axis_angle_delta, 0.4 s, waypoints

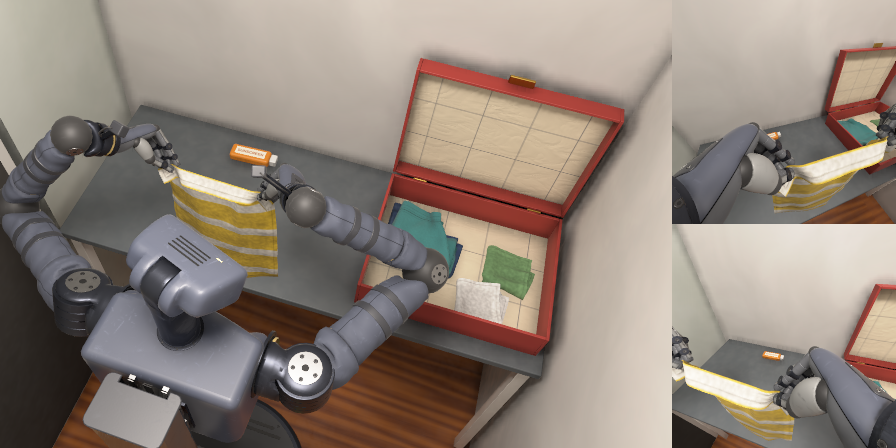R 403 -13 404, 0 59 -81, 100 1 0, 0, tips 14 38 125, 21 53 126, 4 51 125, -12 47 122, -28 49 109. L 402 200 403, 0 -59 -81, -100 -1 1, 0, tips 15 -39 124, 23 -54 127, 2 -51 125, -13 -47 122, -28 -49 109. Base. Camera -316 -332 1484, 54 12 -83, 31 -95 7

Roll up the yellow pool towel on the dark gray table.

right position: 0.0 0.0 0.0; thumb: 0.5 3.6 -1.8; index: -0.2 -2.1 -0.9; middle: 0.1 -0.9 -0.5; ring: 0.0 0.0 0.0; little: 0.0 0.0 0.0
left position: 0.0 0.0 0.0; thumb: 0.5 -3.4 -1.7; index: -0.4 2.2 -1.0; middle: 0.2 0.9 -0.5; ring: 0.0 -0.1 0.0; little: 0.0 0.0 0.0
base: 0.0 0.0 0.0
